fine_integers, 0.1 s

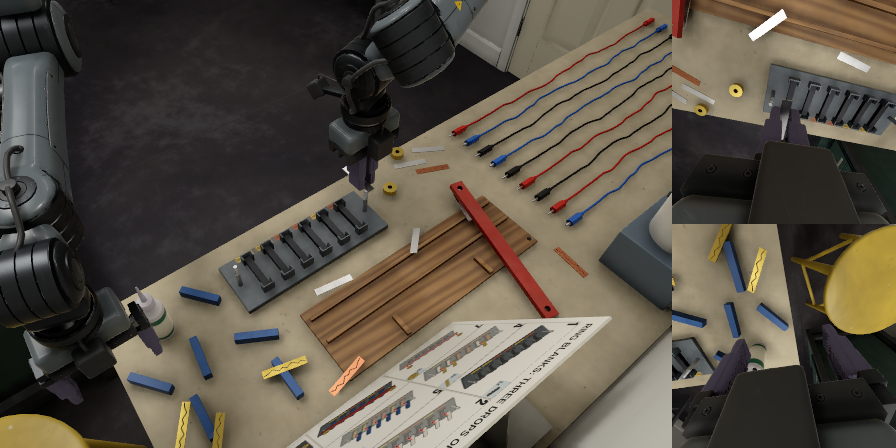R 407 -313 104, 0 0 -100, 15 -99 0, 94. L 291 114 122, 0 0 -100, 19 -98 0, 11. Base. Camera 747 -177 710, -53 28 -80, 47 88 0
40705,-31255,10387,31316,2306,-74,9400,29111,11387,12224,-31254,-2980,-81,1088,0,0,0

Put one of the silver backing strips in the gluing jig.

40683,-31224,10370,31330,2308,-76,9400,29229,10089,8125,-31291,-2571,-82,0,-19,18,-4
